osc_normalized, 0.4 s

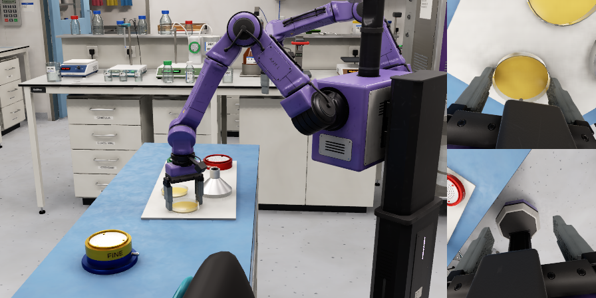R 508 -123 269, 0 0 -100, 0 -100 0, 94. L 354 472 26, 0 0 -100, -30 -96 0, 85. Camera -724 1392 606, 68 -68 -28, -71 -70 -1

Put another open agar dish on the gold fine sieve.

[0.000, 0.000, 0.000, 0.000, 0.000, 0.000, -1.00, -0.002, 0.001, 0.206, 0.000, 0.000, 0.000, -0.64]
